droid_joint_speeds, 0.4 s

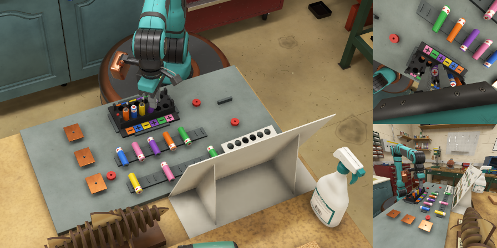R joints 21 0 99 4 80 103, 631 -202 103, 4 7 -100, 82 -57 -1, 18. Base. Camera 1774 -477 1411, -61 20 -77, 26 96 5

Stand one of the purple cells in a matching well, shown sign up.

[0.02, 0.00, 0.03, -0.03, -0.01, -0.16, 0.86, 0.000, 0.000, 0.000]
